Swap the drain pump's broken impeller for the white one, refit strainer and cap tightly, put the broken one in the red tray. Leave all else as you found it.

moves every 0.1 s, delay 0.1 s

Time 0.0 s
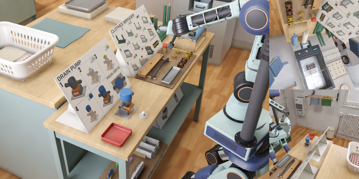C537 R549682606502554584402486511138e627615524

hold
R500498500
R500493500e500493500
R500486500e499485500
R500481500e500480500
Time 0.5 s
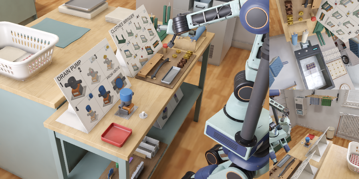C537 R549680606502554584402486511138e628614524

R500476500e501479500
R500474500e502479500
R500477500e501480500
R500479500e500480500
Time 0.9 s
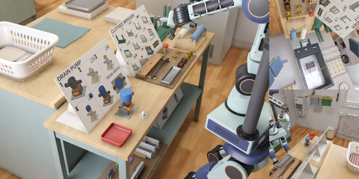C537 R549670606502554584402486511138e628605524

R500481500e500480500
R500480500e500480500
R500480500e500480500
R500481500e499480500
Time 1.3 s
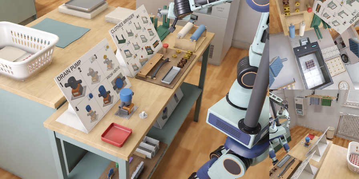C537 R549661606502554584402486511138e628597524

R500480500e499479500
R500480500e500479500
R500479500e500479500
R500481500e499479500
